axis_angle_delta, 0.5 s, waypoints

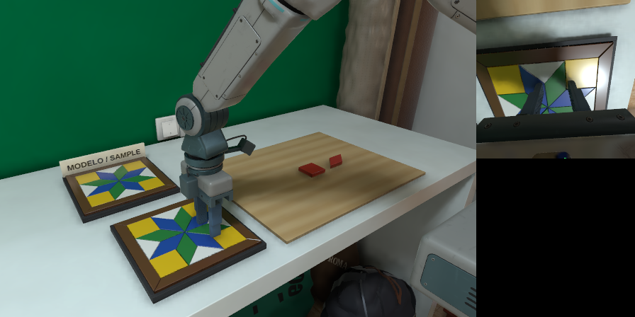R 487 359 31, 0 -1 -100, -100 0 0, 40. Base. Camera 14 617 418, 75 -52 -42, -57 -82 0

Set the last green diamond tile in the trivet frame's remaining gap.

position: 0.4 2.0 7.8; rotation: 0.65 -0.66 -0.38 0.1
base: 0.0 0.0 0.0
